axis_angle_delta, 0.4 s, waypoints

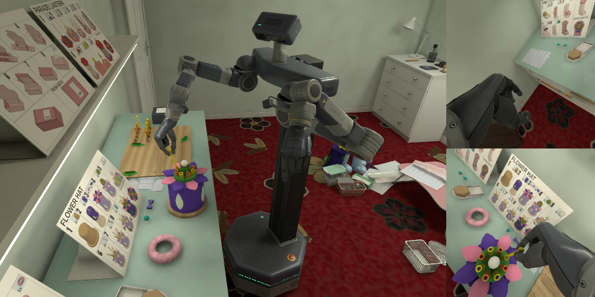R 552 76 1084, -19 20 -96, 98 11 -17, 0, tips 15 39 124, 16 56 125, 6 45 65, -10 42 58, -22 41 53. L 302 520 1219, 0 0 -100, -64 -77 0, 26, tips 15 -18 125, 15 -75 126, 6 -44 74, -10 -40 66, -22 -39 60. Base. Camera 736 1095 1730, -32 -79 -53, -93 38 0

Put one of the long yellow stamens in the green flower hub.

right position: -0.1 -0.1 -0.1; rotation: -0.74 -0.67 0.03 0.5; thumb: 0.1 0.1 0.0; index: 0.0 -0.2 -0.1; middle: 0.0 0.0 0.0; ring: 0.0 0.0 0.0; little: 0.1 -0.1 0.1
left position: 0.0 0.0 0.0; gripper: 2.6; thumb: 0.0 0.0 0.0; index: 0.0 0.0 0.0; middle: 0.0 0.0 -0.1; ring: 0.0 0.0 0.0; little: 0.0 0.0 0.0
base: 0.0 0.1 0.0
